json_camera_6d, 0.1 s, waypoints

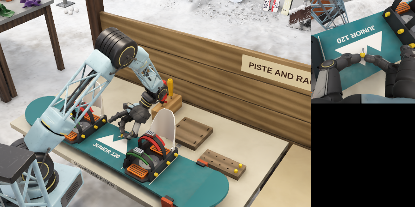R -155 149 1795, -57 79 21, -42 -50 76, 7, tips 0 -18 158, 30 109 169, 0 13 161, -30 114 166. Base. Camera 1239, -6 -81 -58
{"arm": {"position": [-0.155, 0.149, 1.795], "rotation": [-0.705, -0.346, -0.619, -0.418, -0.503, 0.757], "gripper": 0.007, "thumb": [0.000, -0.018, 0.158], "index": [0.030, 0.109, 0.169], "middle": [0.000, 0.013, 0.161], "ring": [-0.030, 0.114, 0.166]}, "base": [0.000, 0.000, 0.000]}

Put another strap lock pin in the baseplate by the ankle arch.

{"arm": {"position": [-0.149, 0.147, 1.780], "rotation": [-0.525, -0.195, -0.829, -0.706, -0.444, 0.552], "gripper": 0.000, "thumb": [0.000, -0.014, 0.157], "index": [0.030, 0.108, 0.169], "middle": [0.000, 0.008, 0.159], "ring": [-0.030, 0.114, 0.166]}, "base": [0.000, 0.000, 0.000]}
